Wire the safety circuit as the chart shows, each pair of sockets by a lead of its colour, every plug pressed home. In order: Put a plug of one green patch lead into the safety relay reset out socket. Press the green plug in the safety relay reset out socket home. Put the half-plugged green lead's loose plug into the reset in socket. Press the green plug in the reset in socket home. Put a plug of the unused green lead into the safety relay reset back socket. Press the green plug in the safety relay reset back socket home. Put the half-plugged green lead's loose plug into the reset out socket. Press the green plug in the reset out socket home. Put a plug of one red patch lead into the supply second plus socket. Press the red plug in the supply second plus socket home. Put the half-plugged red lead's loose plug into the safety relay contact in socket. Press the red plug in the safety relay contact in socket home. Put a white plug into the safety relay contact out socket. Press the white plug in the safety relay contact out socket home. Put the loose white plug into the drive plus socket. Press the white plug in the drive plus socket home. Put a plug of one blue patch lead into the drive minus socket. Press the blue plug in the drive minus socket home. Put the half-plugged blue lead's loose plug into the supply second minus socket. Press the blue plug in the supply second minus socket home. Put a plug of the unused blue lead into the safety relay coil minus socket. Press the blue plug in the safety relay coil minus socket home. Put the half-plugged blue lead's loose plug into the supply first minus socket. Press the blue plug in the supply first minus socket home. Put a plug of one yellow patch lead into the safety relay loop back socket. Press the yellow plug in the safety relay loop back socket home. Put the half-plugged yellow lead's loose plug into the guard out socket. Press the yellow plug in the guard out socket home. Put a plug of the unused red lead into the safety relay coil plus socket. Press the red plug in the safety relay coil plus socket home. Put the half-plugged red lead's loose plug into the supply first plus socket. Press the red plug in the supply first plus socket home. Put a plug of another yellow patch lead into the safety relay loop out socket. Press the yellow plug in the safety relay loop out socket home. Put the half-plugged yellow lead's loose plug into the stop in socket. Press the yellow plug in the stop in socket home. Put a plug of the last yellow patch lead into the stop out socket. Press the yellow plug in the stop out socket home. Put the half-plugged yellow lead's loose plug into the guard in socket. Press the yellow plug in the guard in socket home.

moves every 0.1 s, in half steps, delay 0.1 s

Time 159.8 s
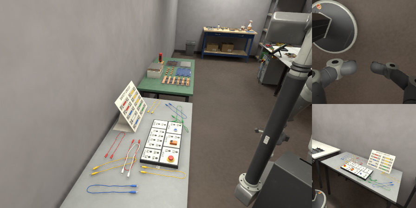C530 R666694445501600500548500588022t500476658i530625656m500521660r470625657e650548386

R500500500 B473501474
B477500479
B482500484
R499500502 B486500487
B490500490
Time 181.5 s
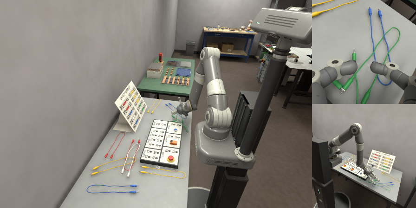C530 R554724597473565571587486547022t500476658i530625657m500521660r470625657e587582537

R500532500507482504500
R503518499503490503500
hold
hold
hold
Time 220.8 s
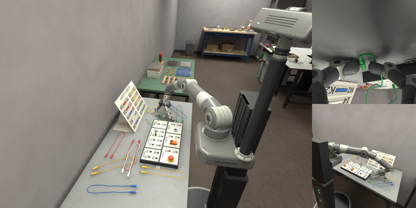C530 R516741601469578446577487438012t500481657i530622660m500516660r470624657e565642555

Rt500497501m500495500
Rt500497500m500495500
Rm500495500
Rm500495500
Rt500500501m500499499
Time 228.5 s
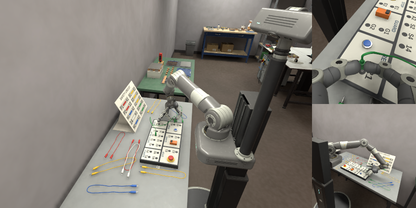C530 R544723566515558420402500481004t500482658i530626655m500510661r470626655e542623544

R498508499501500498500
R498510499
R500510500
R500510500
R500510500
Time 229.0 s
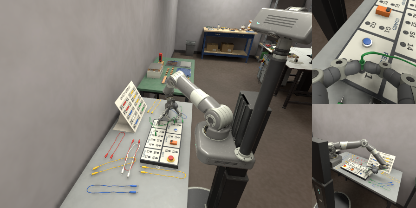C530 R544726566515558420402500481004t500482658i530626655m500510661r470626655e542624544

R500510500
R501508498
R501506498
hold
hold
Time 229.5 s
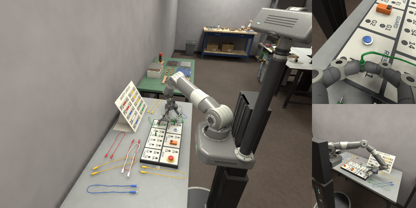C530 R544727566515558420402500481004t500482658i530626655m500510661r470626655e542626544

R501508498
R501510498
hold
R500504500
hold
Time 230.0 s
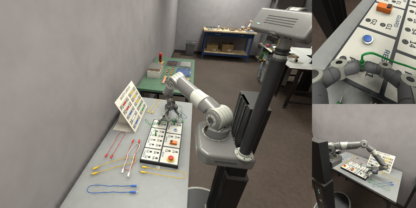C530 R544728566515558420402500481004t500482658i530626655m500510661r470626655e542626544

hold
Rt500506497m500490494
Rt500500501m500499500
Rt500498500m500501500
Rt500497500m500503500
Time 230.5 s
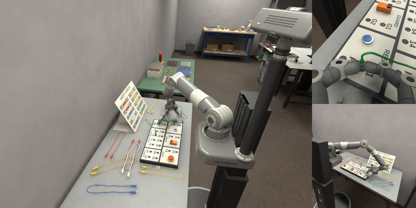C530 R544728566515559420402500481004t500482659i530626655m500509661r470626655e542627544

Rt500496499m500505500
Rt500494500m500510500r500499501
Rt500498500i500499501m500508500r500498502
Rt500500499
Rm500501499r500497503
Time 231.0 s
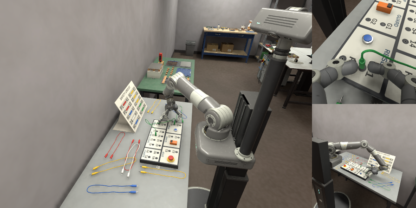C530 R544729566515558420402500481018t500477658i530626655m500518661r470626655e542627544

Ri500500501
R499498497508500501500t500501500e494476492
R499496497522502503500i500499501
R501492496532502505500r500498502
R501492496534500505500r500499500
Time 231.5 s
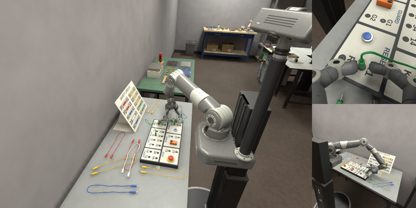C530 R544728566513567427402500483017t500478657i530625657m500519660r470624657e540621542

R501492498536500506500r500501499
R500494500537500504500
R501492498537500504500
R499494496534500505500
R501494498534500505500
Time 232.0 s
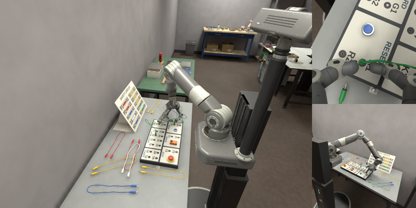C530 R544727566508588454401501483017t500478658i530625657m500519660r470625657e531601527

R501494498536502506500
R499494496536502506500
R499496496534500505500e500450449
R501496498534500505500
R501496498534500505500
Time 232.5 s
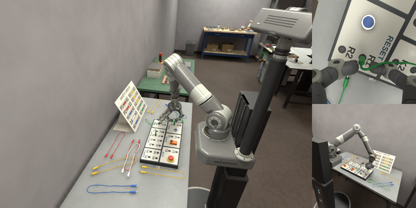C530 R544726566502599485401500485017t500478658i530625657m500519660r470625657e529587512

R501496496536502506500
R499498496536502506500
R501498496527500503500
R503498499513500500500
hold
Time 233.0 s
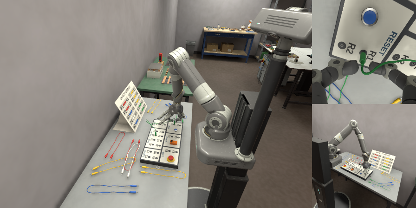C530 R545725565498599513401500485017t500478658i530625657m500519660r470625657e533575503

R499500502
hold
Rt500505500m500495500
hold
Rm500495500
Rt500504500m500495500
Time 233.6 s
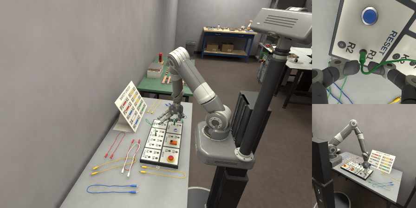C530 R544725566498599514401500485011t500481658i530625657m500516660r470625657e533575502

Rm500495500
Rt500504500m500495500
Rt500504500m500495500
Rt500499500m500499500
Rt500507496i500497503m500488493r500496503
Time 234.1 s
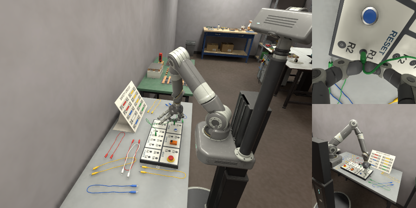C530 R544725566498599514401500485001t500486658i530625657m500510661r470625657e533575502

Rt500515490i500493506m500476483r500493506
Rt500521486i500493506m500468475r500493506
Rt500519487i500492506m500470477r500492506
R500504500t500517489i500492506m500474481r500492506
R499512502t500514491i500492506m500478485r500492506
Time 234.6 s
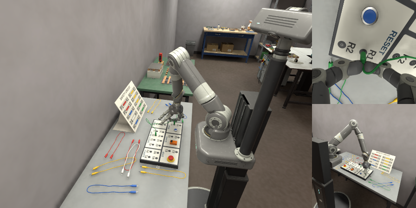C530 R544725566498599514401500485000t500486658i530616664m500509661r470616664e533575502

R499520502i500492505r500492505
R500526500t500516490i500492505m500474482r500492505
R499530497t500518488i500492505m500471479r500492505
R501530498t500520486i500492505m500468475r500492505
R499532497t500522485i500493504m500465472r500492504
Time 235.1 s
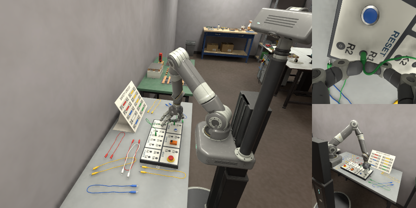C530 R544728566498599514401500486001t500486657i530604672m500510660r470604672e533576504

Rt500523485m500463472r500496502
Rm500463473r500497501
Ri500498501r500497501
hold
R499522497t500520488i500501499m500467477r500501499
R500508500500500500500t500509495i500513493m500482489r500514493
R500502500t500495501i500517490m500503499r500523486
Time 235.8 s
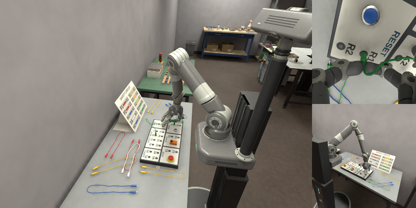C530 R545728566498599514401500486001t500486656i530598675m500511659r470596676e533577505

R500502500t500490502i500516489m500511501r500521486
R502484501t500489502i500510493m500514501r500515489
R500452500i500511491r500510492
R502442507493500502500t500497500i500509493m500504500
R512452521479498499500m500499500r500502498
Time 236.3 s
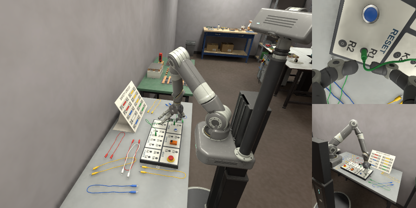C530 R545723566498599514401500486022t500477658i530619662m500522660r470623659e534574501

R523470539467496497500m500499500e502524543
R530484548465496497500i500501499m500499500
R534494549465498499500
R533500547465498499500
R532506549466496499500
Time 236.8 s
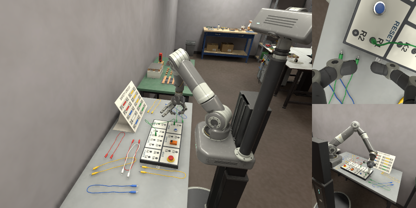C530 R551715575499599487401497484023t500476658i530623658m500522660r470625657e535580512

R532512549466496499500
R531516546466498499500
R530522544466498501500
R526528541466498501500
R523534537468498502500
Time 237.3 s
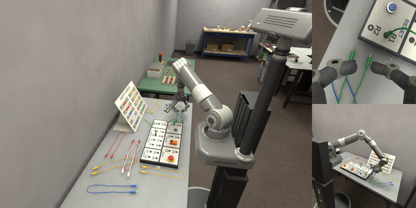C530 R559718588501590456402492482023t500476658i530623658m500522660r470625657e545602537

R520540530470498501500
R514542522472498501500
R508540515474498502500
R504534508478498501500
R501526503487500502500
